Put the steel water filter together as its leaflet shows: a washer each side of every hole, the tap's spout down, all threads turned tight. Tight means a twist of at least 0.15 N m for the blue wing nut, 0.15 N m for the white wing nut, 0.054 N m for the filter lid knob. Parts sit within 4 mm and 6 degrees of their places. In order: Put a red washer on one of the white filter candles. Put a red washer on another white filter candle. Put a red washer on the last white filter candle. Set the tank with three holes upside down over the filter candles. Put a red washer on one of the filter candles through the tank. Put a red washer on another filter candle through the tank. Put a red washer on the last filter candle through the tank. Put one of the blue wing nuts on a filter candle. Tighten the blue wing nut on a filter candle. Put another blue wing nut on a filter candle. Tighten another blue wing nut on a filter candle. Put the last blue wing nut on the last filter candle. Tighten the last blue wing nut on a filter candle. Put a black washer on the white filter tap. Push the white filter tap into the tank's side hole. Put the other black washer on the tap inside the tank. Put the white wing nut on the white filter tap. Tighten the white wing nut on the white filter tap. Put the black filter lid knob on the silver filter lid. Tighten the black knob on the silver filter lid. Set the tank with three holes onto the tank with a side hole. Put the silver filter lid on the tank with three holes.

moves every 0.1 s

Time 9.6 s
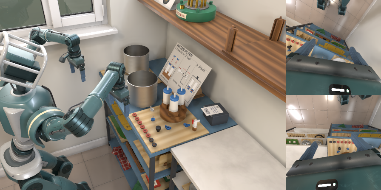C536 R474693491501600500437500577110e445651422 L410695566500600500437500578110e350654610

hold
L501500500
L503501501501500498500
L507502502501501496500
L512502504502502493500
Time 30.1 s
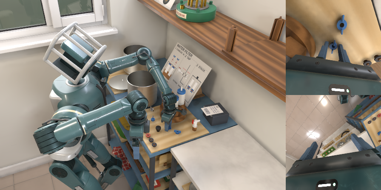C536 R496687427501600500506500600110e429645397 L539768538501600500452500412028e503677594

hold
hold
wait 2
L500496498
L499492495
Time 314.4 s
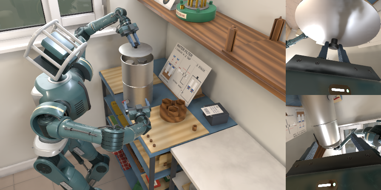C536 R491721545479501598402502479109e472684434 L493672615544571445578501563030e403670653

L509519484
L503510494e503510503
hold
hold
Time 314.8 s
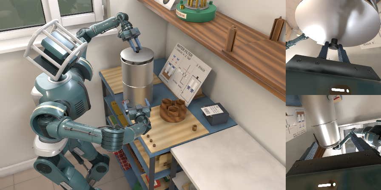C536 R491721545479501598402502479109e472684434 L494676612544570444578500562030e405673654

hold
L500503500
L500506500
L500510500
L499511500
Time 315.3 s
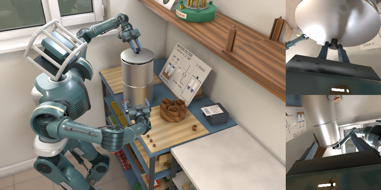C536 R491721545479501598402502479109e472684434 L494679612544570444578500562030e405675654

L499510500
L500507500
L500503500
hold
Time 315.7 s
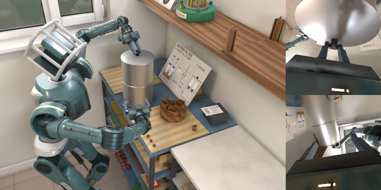C536 R491721545479501598402502479109e472684434 L494681612545570444578500562030e403675654

hold
L500503500500500501516
hold
hold
hold
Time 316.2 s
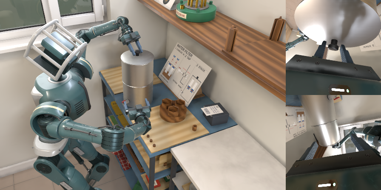C536 R491721545479501598402502479109e472684434 L494682612544570444578500562046e403675654

L498497503500500500504
L495491506
L490484512500500500509
L485477518e494498499
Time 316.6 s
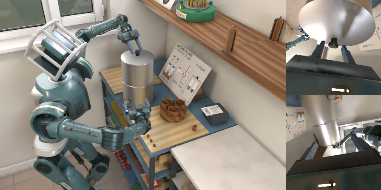C536 R491721545479501598402502479109e472684434 L492679614544571444578500562059e402674654

L480475525500500500509
L476478531
L473482535500500501509
L471485537
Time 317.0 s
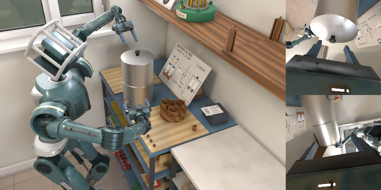C536 R491721545479501598402502479109e472684434 L482669627544570444578500562076e397673653

L474488533500500500504
L479491525500500500500
L487495515
L495498507
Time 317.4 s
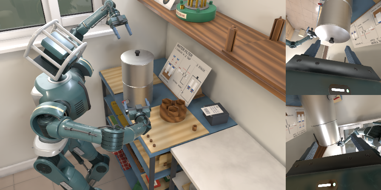C536 R491721545479501598402502479109e472684434 L474665638544570444578500562080e392672652

hold
hold
hold
hold
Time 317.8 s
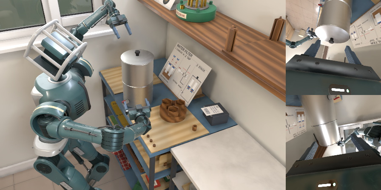C536 R491721545479501598402502479109e472684434 L473665638544570444578500562080e392672652

hold
hold
hold
hold
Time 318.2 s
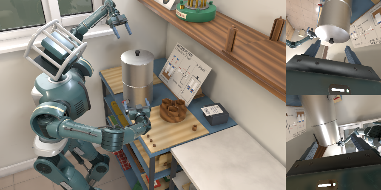C536 R491721545479501598402502479109e472684434 L473665638544570444578500562080e392672652

done
